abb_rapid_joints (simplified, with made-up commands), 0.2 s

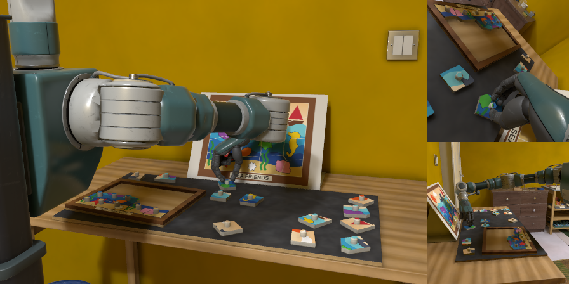R joints 80 30 -84 47 120 -85 -92, 631 -156 41, 0 -1 -100, -27 96 -1, 14, tips 15 33 124, 24 63 125, 7 61 125, -10 40 66, -22 39 60. Torso joints 602. Base. Camera -539 -505 432, 92 31 -23, 31 -95 -2
MoveAbsJ [80.0,30.3,-84.2,46.9,119.8,-85.1,-92.3], v10, fine, tool0;
g_MoveTo 14.1;
Set_thumb [14.9,32.8,124.1];
Set_index [23.7,62.7,125.2];
Set_middle [6.7,61.2,125.3];
Set_ring [-10.2,40.1,65.7];
Set_little [-21.7,39.3,59.5];
Set_torso [602.1];
Set_base [0.0,0.0,0.0];

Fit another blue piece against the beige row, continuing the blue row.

MoveAbsJ [79.5,30.2,-84.1,46.8,119.6,-84.7,-92.6], v30, fine, tool0;
g_MoveTo 7.1;
Set_thumb [14.8,35.3,124.0];
Set_index [23.7,58.1,125.2];
Set_middle [6.7,56.1,125.4];
Set_ring [-10.2,40.1,65.9];
Set_little [-21.5,39.4,59.5];
Set_base [-0.1,0.1,0.0];
